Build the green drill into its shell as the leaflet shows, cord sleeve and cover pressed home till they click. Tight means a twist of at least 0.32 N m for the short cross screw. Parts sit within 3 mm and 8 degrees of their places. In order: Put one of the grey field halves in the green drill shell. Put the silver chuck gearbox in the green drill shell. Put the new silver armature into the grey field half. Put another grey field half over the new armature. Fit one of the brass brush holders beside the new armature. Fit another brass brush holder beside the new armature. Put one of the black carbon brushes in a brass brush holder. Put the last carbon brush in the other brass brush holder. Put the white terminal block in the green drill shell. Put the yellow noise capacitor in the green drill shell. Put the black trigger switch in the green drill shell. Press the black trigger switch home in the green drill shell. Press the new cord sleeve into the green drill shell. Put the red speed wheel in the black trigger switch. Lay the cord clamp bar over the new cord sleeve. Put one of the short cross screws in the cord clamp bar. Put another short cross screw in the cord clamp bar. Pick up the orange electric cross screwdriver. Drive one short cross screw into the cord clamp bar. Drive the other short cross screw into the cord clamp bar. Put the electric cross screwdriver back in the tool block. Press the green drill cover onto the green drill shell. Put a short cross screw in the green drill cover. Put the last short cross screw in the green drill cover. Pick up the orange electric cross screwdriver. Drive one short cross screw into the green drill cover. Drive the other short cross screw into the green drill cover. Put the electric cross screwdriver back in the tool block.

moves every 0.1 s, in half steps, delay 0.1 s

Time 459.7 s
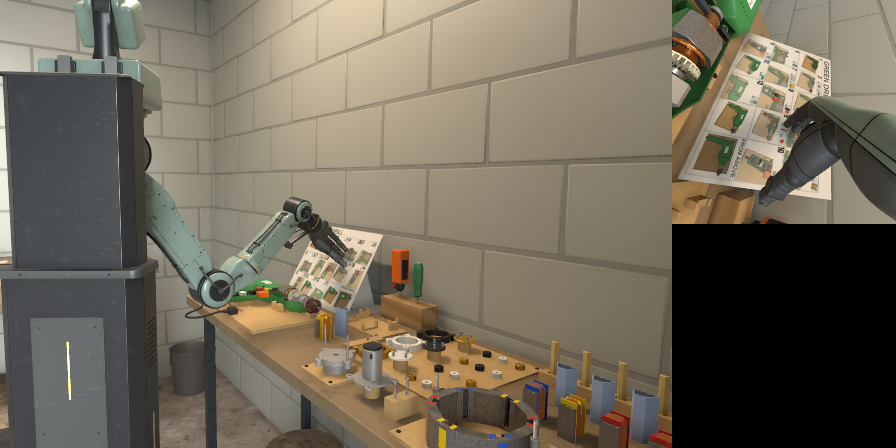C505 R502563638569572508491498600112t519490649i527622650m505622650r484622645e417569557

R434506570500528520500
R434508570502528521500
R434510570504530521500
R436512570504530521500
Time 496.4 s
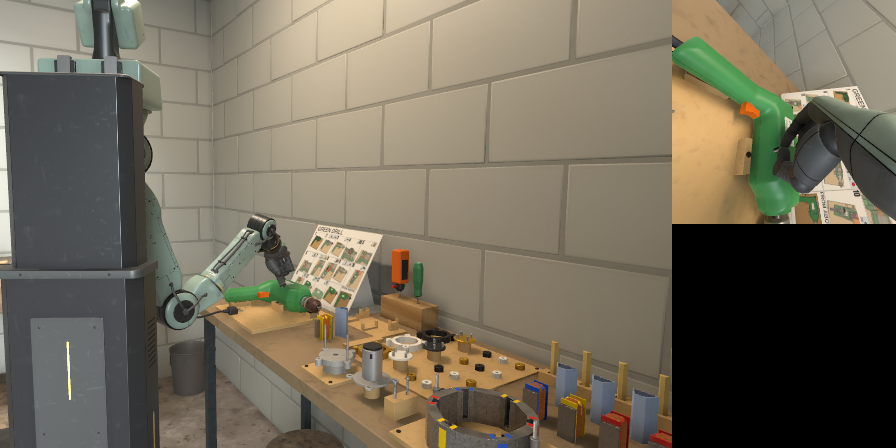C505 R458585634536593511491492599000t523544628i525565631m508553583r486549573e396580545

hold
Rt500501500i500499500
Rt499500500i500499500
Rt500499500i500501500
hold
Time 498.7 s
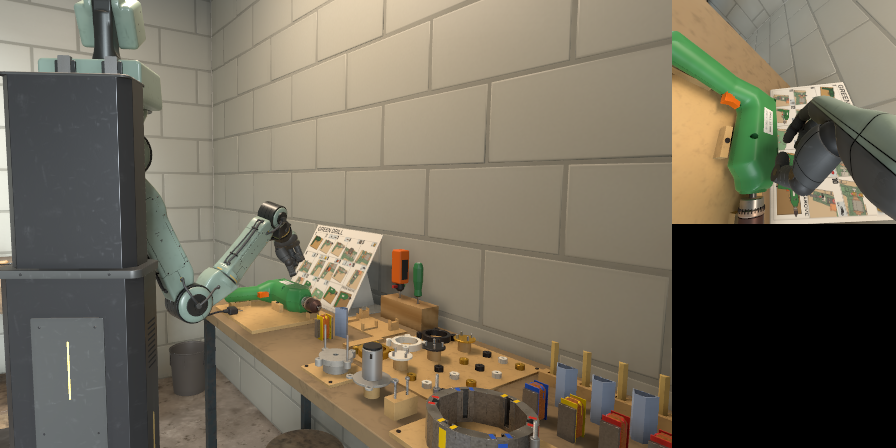C505 R467574630536593511491491599008t522537629i524576631m508552590r486549579e404577549

R509492496
hold
R500500500
hold
hold
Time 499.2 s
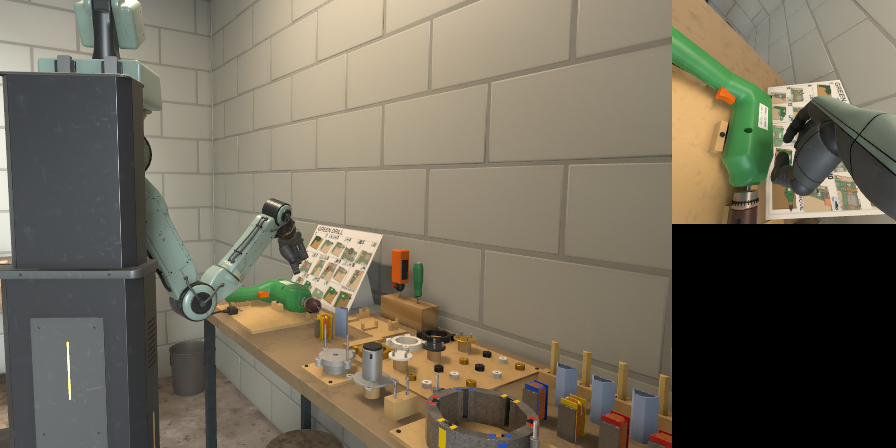C505 R469573629536593511491492599008t522537629i524576631m508552590r486549579e407576550

hold
Rt500499501i499502502m500500501
Rt500493508i499511512m499501513
Rt501477519i500528519m498516539
Rt499461518i504540515m498551555
Rt500460509i505532505m500567543
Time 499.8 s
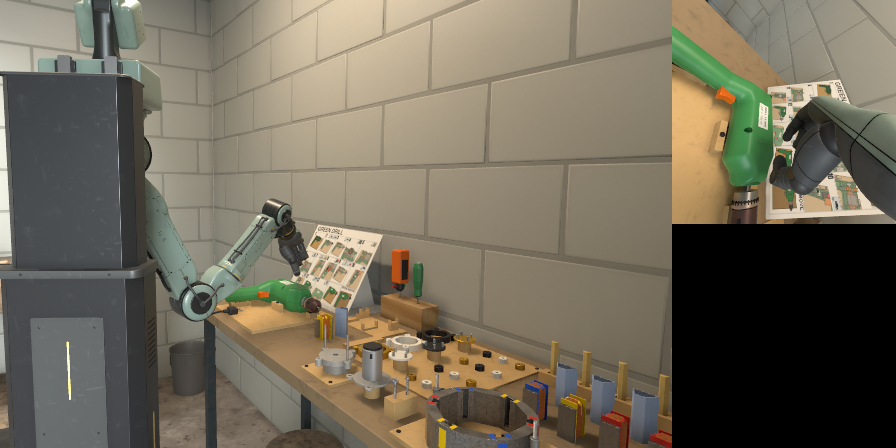C505 R469573629536593511491492599025t523528639i522590644m507554607r486549579e407576550

Rt497474500i507516500m502553519
Ri505508498m503528502
hold
hold
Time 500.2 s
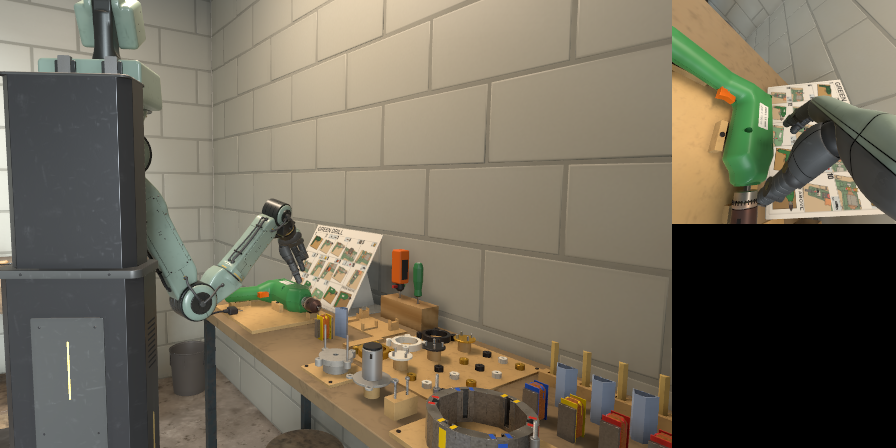C505 R469573629536593511491492599115t521488648i530623650m508621650r486549579e407576550

hold
hold
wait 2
R511498496501498496500t499505501i500502499m500498500
R527496489500494492500t499508501i500499499m500495500
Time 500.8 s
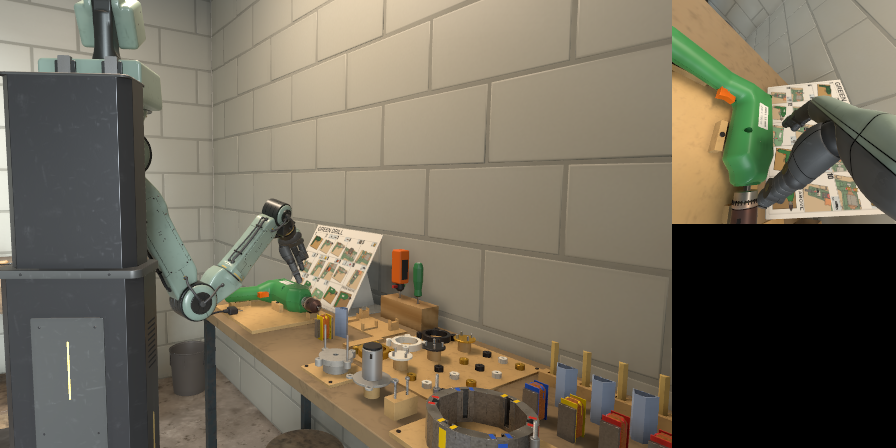C505 R470573629536593511490492599115t520488648i530620651m509625650r486549579e407576550

R551492480499488484500t500511501i500496499m500492500
R571488472501484478500t500511500i501495498m500490500
R580486468501482474500t500511500m500489500
R583486466502482472500t500510500i500495499m500489500
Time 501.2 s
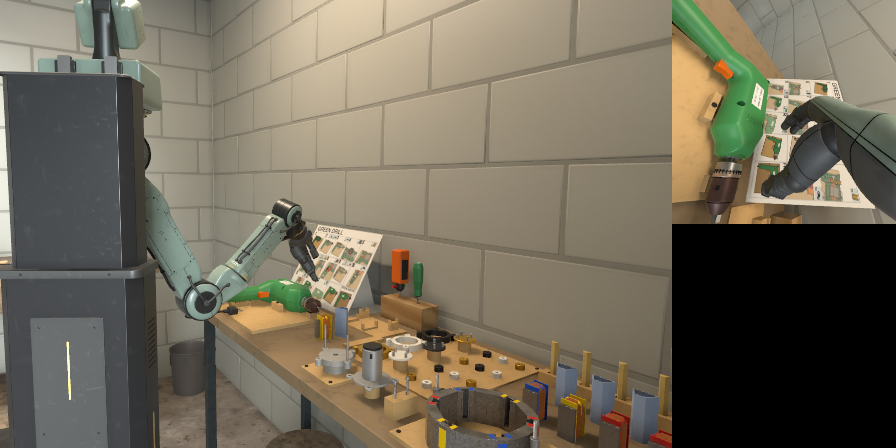C505 R483571625547587516480493598093t520501649i531613650m508615650r486549579e411575549

R585486467504482472500t500510500i500493500m500489500
R585486467504482472500t500504500i500490500m500489500
R585486465506482471500t500503500i500489500m500495500
R585488465508484471500t500503500i500495500m500495500
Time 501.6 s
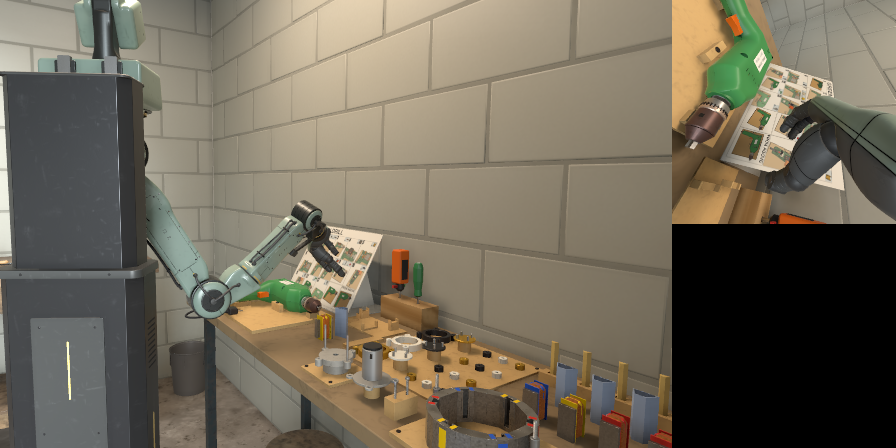C505 R502567618561574526465497593072t520511649i531603650m508601650r486549579e418572545

R587488465508484473500i500496500
R587488465510482473500t500503500
R583488464512482474500i500497500
R576490467511486476500t499500500i500499500
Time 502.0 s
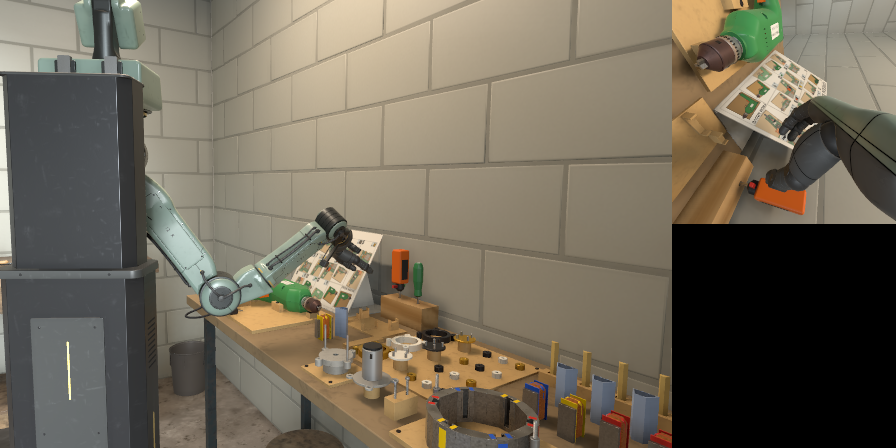C505 R522564610571558540452498587065t520514649i531598650m508598650r486549579e427569540

R558490475508490481500t500501500i500499500m500499500
R536494485504494489500
R515498495501496494500
hold
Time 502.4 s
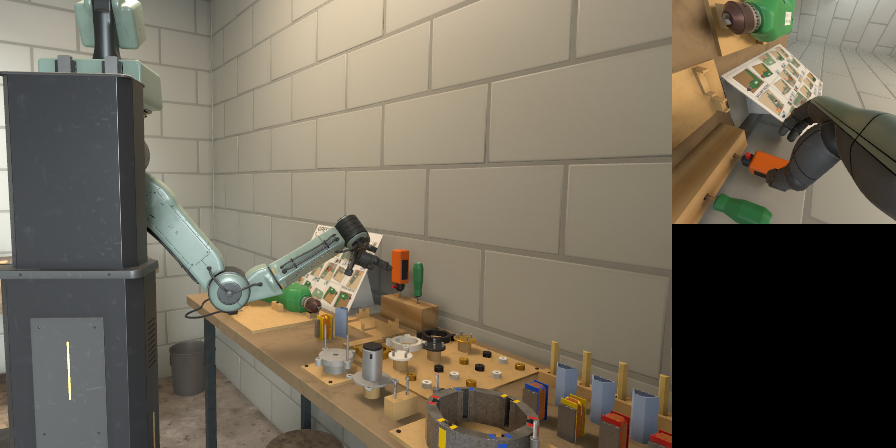C505 R533562606574548548445500584063t519515649i531597650m508597650r486549579e434565536

R500498500
hold
hold
hold
hold
